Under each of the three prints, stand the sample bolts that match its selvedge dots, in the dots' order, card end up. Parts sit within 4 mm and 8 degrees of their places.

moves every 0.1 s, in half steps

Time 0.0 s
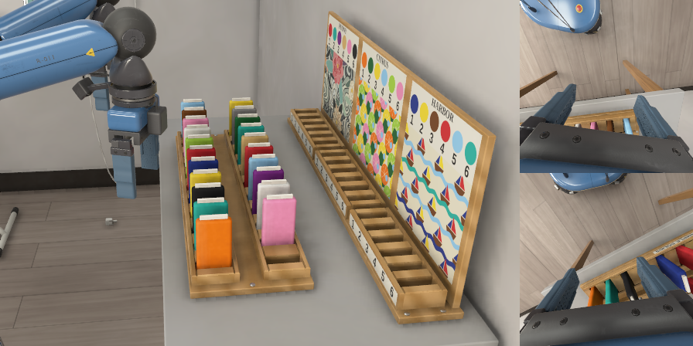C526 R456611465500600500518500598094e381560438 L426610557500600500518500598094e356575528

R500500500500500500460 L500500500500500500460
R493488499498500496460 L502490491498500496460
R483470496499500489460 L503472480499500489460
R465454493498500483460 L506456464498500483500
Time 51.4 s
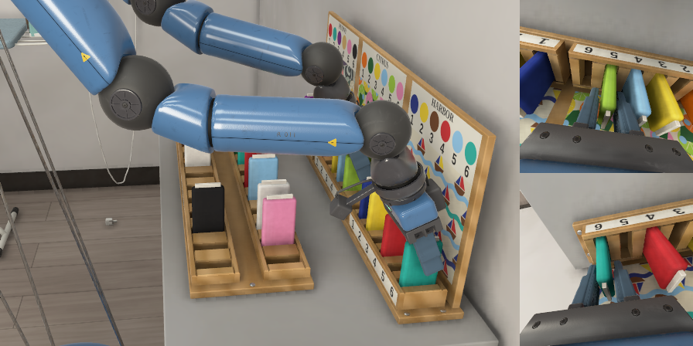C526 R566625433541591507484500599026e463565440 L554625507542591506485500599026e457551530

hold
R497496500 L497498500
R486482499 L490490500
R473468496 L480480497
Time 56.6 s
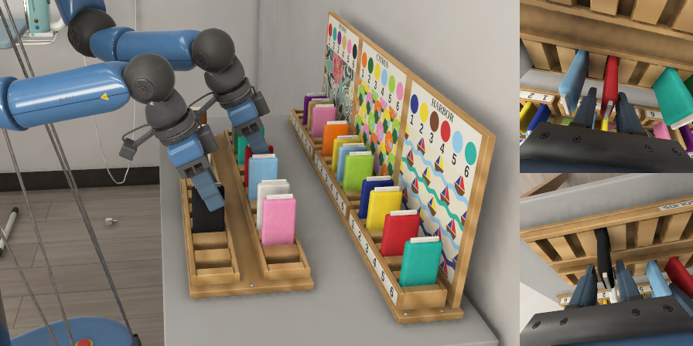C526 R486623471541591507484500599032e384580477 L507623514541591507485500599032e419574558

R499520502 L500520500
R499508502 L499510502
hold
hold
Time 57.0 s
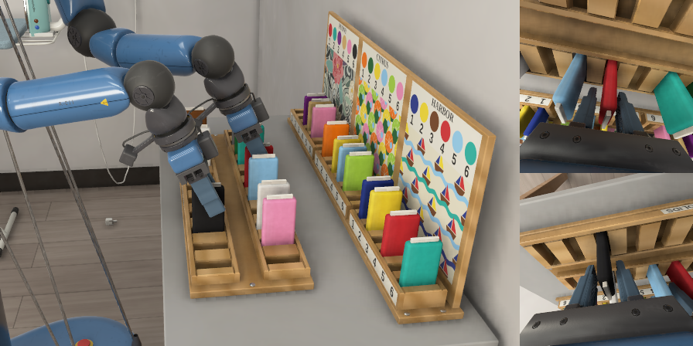C526 R486625471542591507484500599032e383580477 L507625514542591506485500599032e419574558

R498500499500502500467 L501498498500500500467
hold
hold
hold
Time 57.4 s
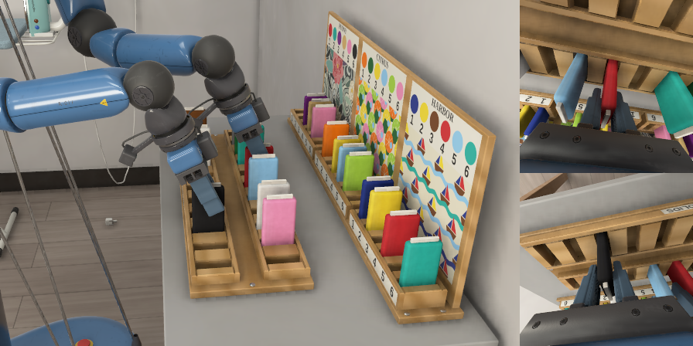C526 R486625471542591506485500599020e383580477 L508625514542591506485500599020e419574558

hold
hold
R500496500 L500496500
R502480501 L500482500
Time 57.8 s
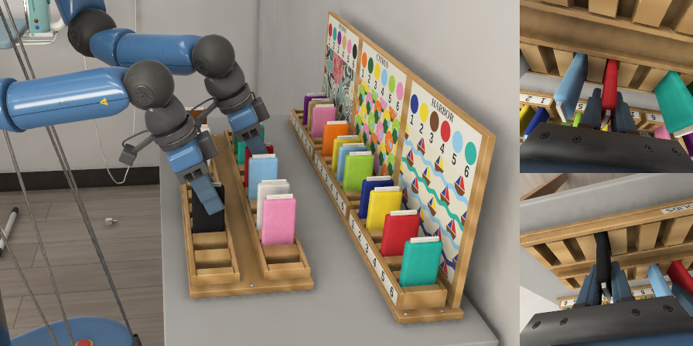C526 R486624471541591506485500599019e383580477 L508624514542591506485500599020e419574558

R503458500 L504462501
R506436499 L517444504
R510418503 L538436507
R521408512 L559442516
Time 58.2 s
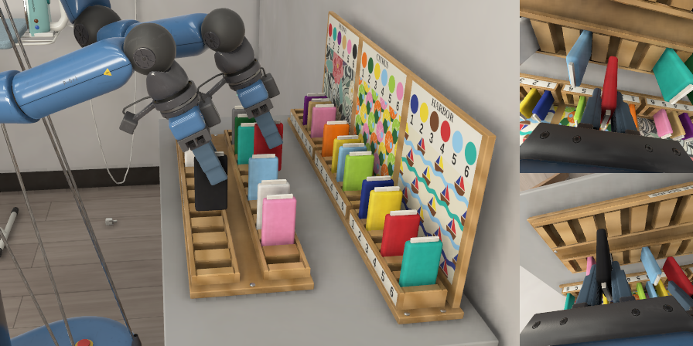C526 R488608472542591506485500599019e387581477 L514612515542591506485500599020e423572557

R531410522 L570454531
R543434549 L555472559
R550462578 L532484585
R548480594 L511492598
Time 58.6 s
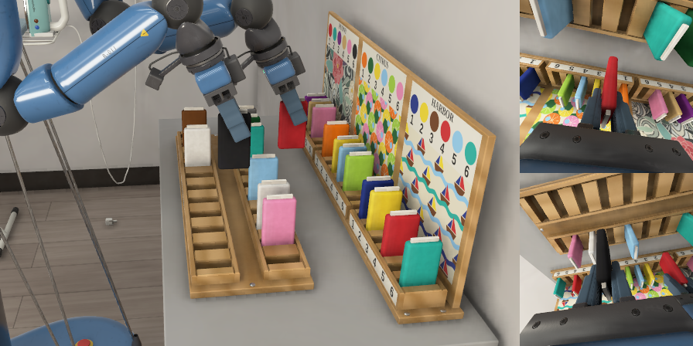C526 R498596485541591506485500599019e402582474 L524606530541591506485500599020e430570559

R545492597 L497496600
R545498597 L491498601
R546500596 L491500598
R546500596 L494500597
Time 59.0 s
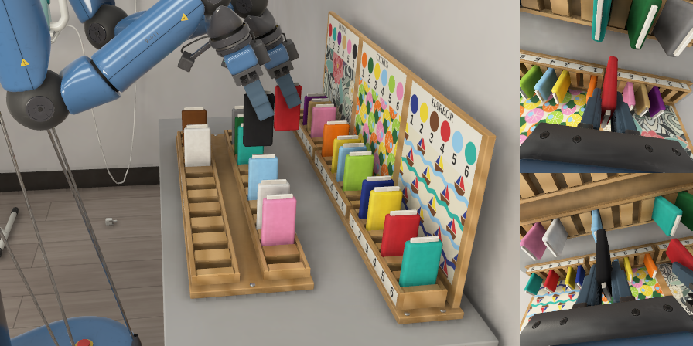C526 R508596507541591506485501599019e416582478 L522606552542591506485500599020e425574569

R548500594 L495500596
R546500596 L494500597
R546498596 L494500600
R546498596 L493500599
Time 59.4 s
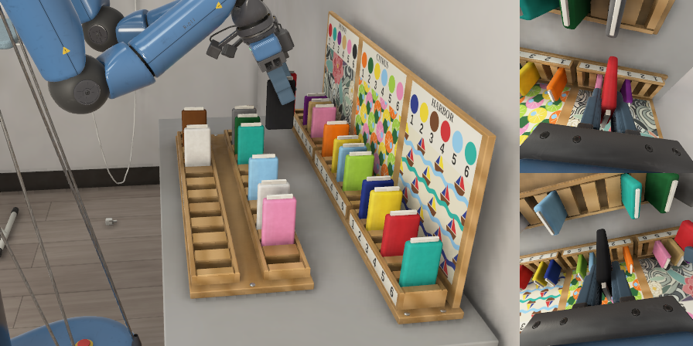C526 R518596528541591506485501599019e430578488 L521606574542591506485500599020e421576577

R546498596 L493498599
R546500596 L494500597
R548502594 L498500598
R553510588 L512502594
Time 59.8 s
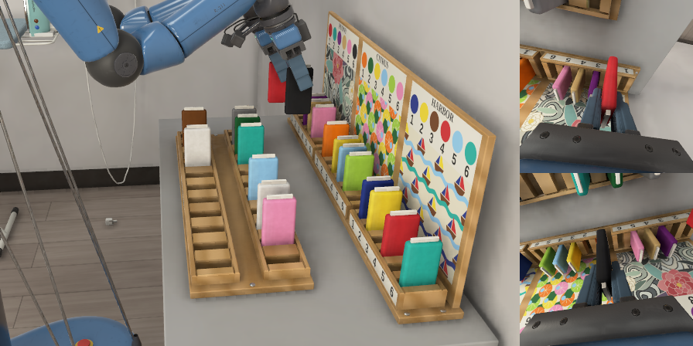C526 R529596550541591506485501599019e442571501 L520606596542591506485500599020e419577584

R560522579 L529506585
R563542556 L554512561
R562558531 L572516535
R550562511 L567520518
